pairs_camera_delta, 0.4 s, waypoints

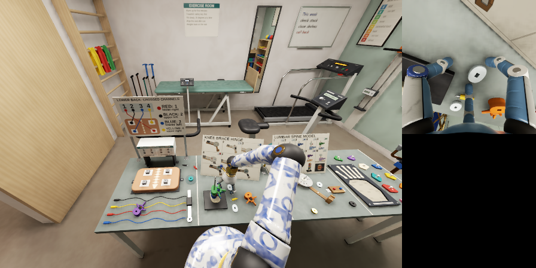R 178 358 907, -2 79 61, 100 3 -1, 70, tips 0 -43 147, 37 22 147, -37 21 146. Base. Camera 852, 0 -79 -61

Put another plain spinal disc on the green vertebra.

position x=+0 y=+1 z=+0 rotation rx=+0.1 ry=+0.0 rz=+0.0 grip=-22 thumb thumb_x=+0 thumb_y=+12 thumb_z=+0 index index_x=-11 index_y=-6 index_z=+0 middle middle_x=+10 middle_y=-6 middle_z=+0
